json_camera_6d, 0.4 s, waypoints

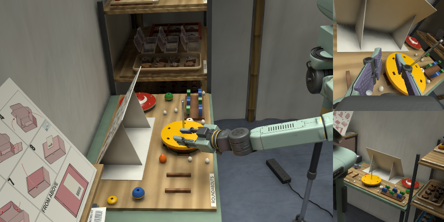R 58 90 1300, -71 -3 70, 45 -79 43, 30. Base. Camera 916, -6 -85 -53
{"arm": {"position": [0.058, 0.090, 1.300], "rotation": [-0.540, -0.617, -0.573, 0.447, -0.787, 0.426], "gripper": 0.030}, "base": [0.000, 0.000, 0.000]}

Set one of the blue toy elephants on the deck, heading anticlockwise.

{"arm": {"position": [-0.017, 0.080, 1.320], "rotation": [-0.298, -0.948, -0.108, 0.690, -0.293, 0.662], "gripper": 0.030}, "base": [0.000, 0.000, 0.000]}
